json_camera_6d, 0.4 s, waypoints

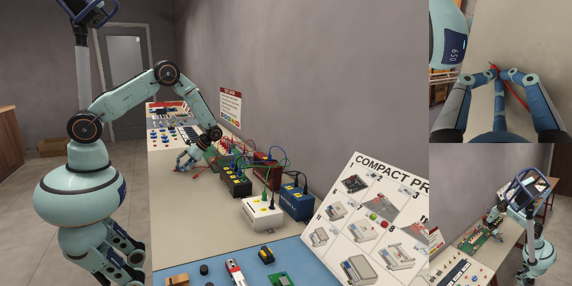R -171 130 1118, -67 73 13, 72 61 33, 6, tips 0 -15 147, 9 2 144, -9 2 144. Base. Camera 499, -1 -94 -33
{"arm": {"position": [-0.171, 0.130, 1.118], "rotation": [-0.162, -0.313, 0.936, 0.725, 0.606, 0.328], "gripper": 0.006, "thumb": [0.000, -0.015, 0.147], "index": [0.009, 0.002, 0.144], "middle": [-0.009, 0.002, 0.144]}, "base": [0.000, 0.000, 0.000]}

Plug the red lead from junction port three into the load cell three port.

{"arm": {"position": [-0.171, 0.125, 1.118], "rotation": [-0.162, -0.313, 0.936, 0.724, 0.607, 0.328], "gripper": 0.000, "thumb": [0.000, -0.010, 0.145], "index": [0.005, 0.004, 0.143], "middle": [-0.003, 0.004, 0.143]}, "base": [0.000, 0.000, 0.000]}
